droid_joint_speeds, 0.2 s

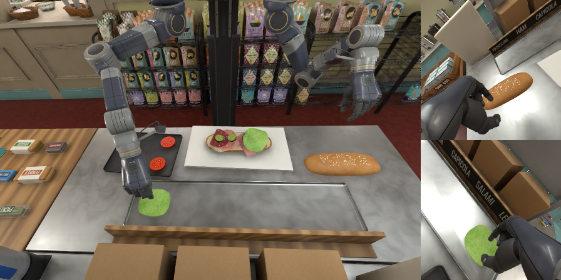R joints 43 79 -97 65 79 -42 5, 648 -234 53, 0 -1 -100, 94 35 0, 17, tips 15 24 124, 15 69 126, 6 44 74, -10 41 66, -22 39 60. L joints 79 40 -40 112 45 -101 -8, 403 425 156, 0 0 -100, -100 -9 0, 18, tips 15 -24 124, 15 -69 125, 6 -43 74, -10 -40 66, -21 -39 60. Torso joints 531. Base. Camera 941 6 617, -67 -7 -74, -5 100 -5

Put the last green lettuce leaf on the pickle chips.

[0.00, -0.08, -0.02, -0.04, -0.04, 0.06, -0.03, 0.82, 0.000, 0.000, 0.000, 0.000, 0.000, 0.000, 0.000, 0.000, 0.000, 0.000, 0.000, 0.000, 0.000, 0.000, 0.000, 0.00, 0.00, 0.00, 0.00, 0.00, 0.00, 0.00, 0.82, 0.000, 0.000, 0.000, 0.000, 0.000, 0.000, 0.000, 0.000, 0.000, 0.000, 0.000, 0.000, 0.000, 0.000, 0.000, 0.000, 0.000, 0.000, 0.00]
